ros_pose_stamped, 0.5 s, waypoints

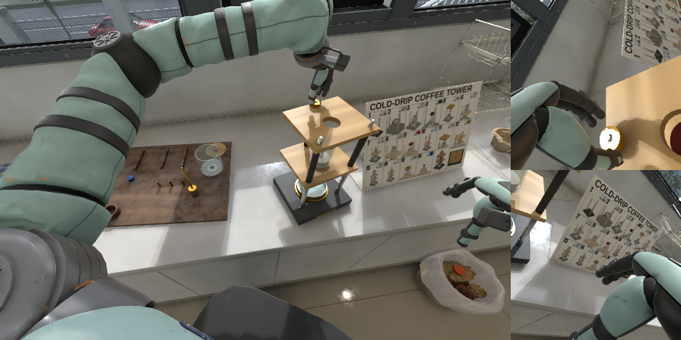R 398 -227 1054, 0 0 -100, 100 0 0, 81, tips 13 -10 103, 18 89 104, 3 90 105. L 595 66 1118, -1 -1 -100, -97 26 0, 39, tips 13 -14 105, 20 -65 106, 5 -66 106. Base. Head 22 45. Camera 123 30 1383, 58 27 -77, 37 -93 -4
right_pose: {position: {x: 0.3979, y: -0.2268, z: 1.0538}, orientation: {x: -0.708, y: -0.707, z: -0.001, w: 0.001}}
right_gripper: {position: 0.0806}
right_thumb: {thumb_x: 0.0127, thumb_y: -0.0104, thumb_z: 0.1033}
right_index: {index_x: 0.0178, index_y: 0.0890, index_z: 0.1043}
right_middle: {middle_x: 0.0034, middle_y: 0.0896, middle_z: 0.1053}
left_pose: {position: {x: 0.5950, y: 0.0661, z: 1.1180}, orientation: {x: 0.610, y: -0.793, z: 0.001, w: 0.004}}
left_gripper: {position: 0.0391}
left_thumb: {thumb_x: 0.0128, thumb_y: -0.0139, thumb_z: 0.1048}
left_index: {index_x: 0.0200, index_y: -0.0654, index_z: 0.1059}
left_middle: {middle_x: 0.0050, middle_y: -0.0659, middle_z: 0.1055}
base: {forward: 0.0000, left: 0.0000, turn_left: 0.000}
head: {pan: 0.386, tilt: 0.781}

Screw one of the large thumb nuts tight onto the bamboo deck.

right_pose: {position: {x: 0.3982, y: -0.2275, z: 1.0532}, orientation: {x: -0.708, y: -0.707, z: -0.001, w: 0.001}}
right_thumb: {thumb_x: 0.0126, thumb_y: -0.0103, thumb_z: 0.1033}
left_pose: {position: {x: 0.5954, y: 0.0647, z: 1.1177}, orientation: {x: 0.754, y: -0.657, z: 0.001, w: 0.004}}
left_gripper: {position: 0.0395}
left_thumb: {thumb_x: 0.0129, thumb_y: -0.0141, thumb_z: 0.1048}
left_index: {index_x: 0.0200, index_y: -0.0649, index_z: 0.1059}
left_middle: {middle_x: 0.0050, middle_y: -0.0661, middle_z: 0.1055}
base: {forward: -0.0001, left: 0.0000, turn_left: 0.000}
